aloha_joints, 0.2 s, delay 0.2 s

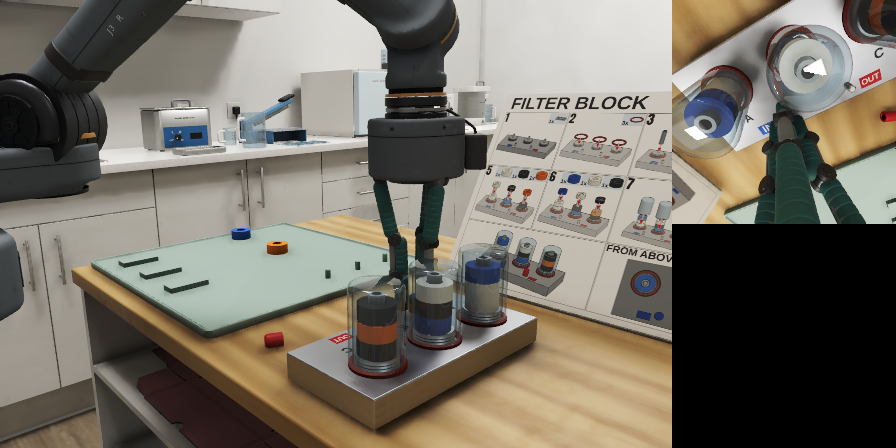R joints -6 55 38 87 -17 63 9, 492 -298 47, 1 -1 -100, -97 -26 0, 14. Torso joints 718. Base. Camera 40 -688 267, 64 74 -22, 75 -66 -2
[-0.107, 0.956, 0.668, 1.523, -0.300, 1.102, 0.161, 0.11, 0.718, 0.000, 0.000, 0.000]

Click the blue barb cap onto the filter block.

[-0.106, 0.957, 0.678, 1.523, -0.298, 1.091, 0.163, 0.07, 0.717, 0.000, 0.000, 0.000]
